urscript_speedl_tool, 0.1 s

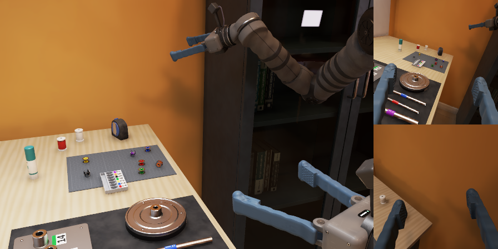R -11 174 1177, -79 29 54, 46 -31 83, 99. L 135 274 457, -55 7 84, 83 -7 55, 124. Camera 493, 0 36 93, 100 0 0

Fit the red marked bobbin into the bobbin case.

speedl(in_tool([-0.071, -0.182, 0.029, 0.23, -0.03, 0.09]), a=5) # right
rq_move(91) # right
speedl(in_tool([0.000, 0.000, 0.000, 0.00, 0.00, 0.00]), a=5) # left
rq_move(0) # left
